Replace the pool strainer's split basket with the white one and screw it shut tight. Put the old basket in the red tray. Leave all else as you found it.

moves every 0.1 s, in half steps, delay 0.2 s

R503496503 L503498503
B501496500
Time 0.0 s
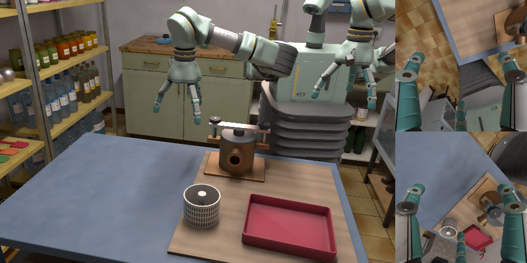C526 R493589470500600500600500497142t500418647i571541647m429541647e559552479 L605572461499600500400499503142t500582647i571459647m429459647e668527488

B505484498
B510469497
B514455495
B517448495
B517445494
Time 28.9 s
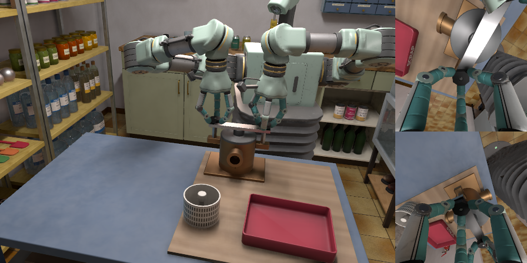C526 R517597472504600500588496547027t500478646i518512646m482511646e457559505 L553597465496600501424496564027t500522646i519490645m482489645e625540471

R500494500492352500500 L503494503507352499500
R501494499490352501500 L503494503506352500500
R501494499492352500500i475479482 L503494503506352500500
R501494499492352500500 L503494503506352500500
R501494499492352500500 L501494504506352500500
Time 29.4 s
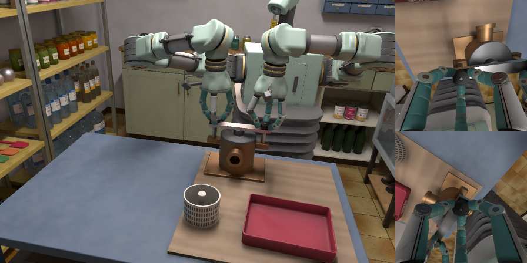C526 R517597472504600500508499600027t500479646i517513646m482511646e456556507 L553597465496600501405497470027t500522646i519491645m481489645e625543469

R503494497492352500500 L501494504506354500500e495520491
R503494497492352500500 L501494504506354500500i475510485m524517483
R503494497492352500500 L501494504506354500500
R503494497492352500500i476478483m528484481 L501494504506352500500
R504494499492352500500 L501494504506352500500
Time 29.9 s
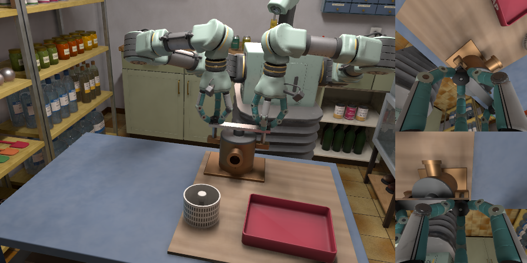C526 R516596472504600500420503560027t500478646i516512646m481510646e456553509 L553597465496600501473500404026t500522646i519490645m481490646e625546468

R504494499492352500500 L500494503506352500500
R504494499492352500500 L500494503506352500500
R504494499492352500500 L500494503506352500500
R506494500493352498500i477479483m528486482 L500494503506352500500e492528491
R506494500494352500500 L501494501506352500500
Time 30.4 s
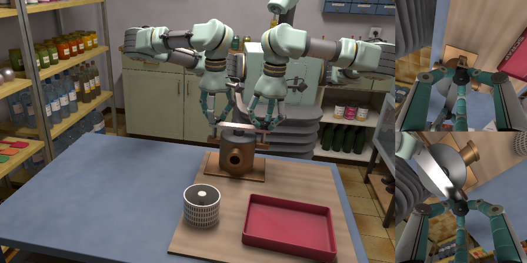C526 R516596472504600500406503466026t500478646i516511646m481510646e456550510 L553597465496600501567503426026t500522645i518490645m481490646e624549467

R506494500493352501500 L501494501506352500500
R504494502493360501500 L501494501506360500500
R504494502494396500500 L501494501504398502500
L501494501501440501500
hold
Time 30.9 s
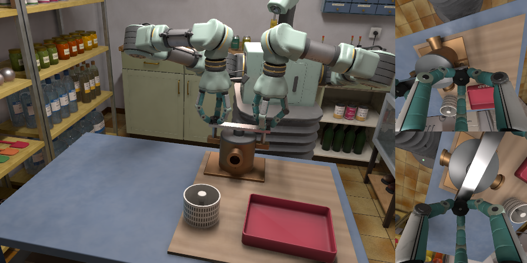C526 R516596472504600499478500402026t500477646i517511646m482510646e457548511 L553597465496600501599503516026t500522645i518490645m481490646e623554465

Ri476479482m526485483
Li476510486
hold
Rt500512495i487489493m514492493 Lt500489495i487505494m513509493
R503496503500502500500t500501500i499500500m501500500 L501494501500504500500t500501500i500501500m501500500
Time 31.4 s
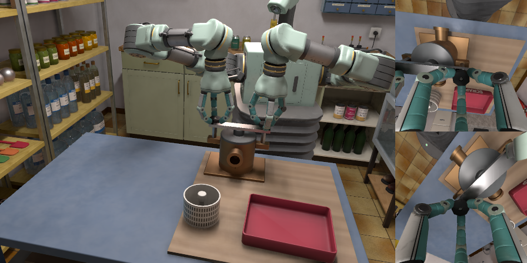C526 R516596472505600499504499400027t500477646i518510646m483510646e457548511 L553597465496600501591503541026t500522645i518490645m481490646e623555465

R503496503500512500500t500499500i501501500m499501500 L501496501499514501500t500501500i501500500m499499500
R503498503501528501500t500498500i502501500m498501500 L501496501499530501500t500502500i502499500m498499500
R503498503503558500500t500497499i503501499m498502499 L501498501499560501500t500502499i502498499m497498499
R503498503503594500500t500492500i508505500m493504500 L503498500496594501500t500507500i506496500m494496500
R503498503504624499500t500492500i508505500m490505500 L504498502496624501500t500508501i507496501m494496501
